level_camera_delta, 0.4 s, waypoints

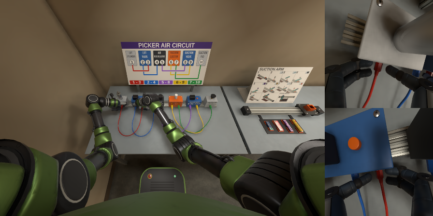R -167 738 503, -13 95 30, 98 16 -9, 25, tips 0 -22 129, 12 20 130, -12 20 130. L -329 736 505, 23 92 31, 94 -29 17, 25, tips 0 22 129, 12 -20 130, -12 -21 130. Base. Head 0 56. Camera 773, 0 83 56, 100 0 0

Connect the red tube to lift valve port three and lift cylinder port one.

R501481491500500500502t500499500i500501500m500501500 L501483491500500500502t500501500i500499500m500499500 B500500500
